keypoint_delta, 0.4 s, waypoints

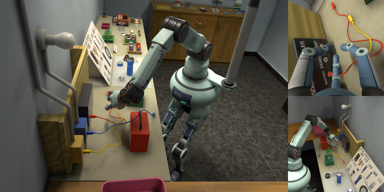R -101 759 962, -44 69 57, 34 72 -60, 27, tips 0 -21 147, 19 10 147, -18 11 147. Base. Camera 874, 6 59 81, 100 -10 0

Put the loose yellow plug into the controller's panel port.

R490581563594494542573501529t500499500i501500500m500500500 B500500500
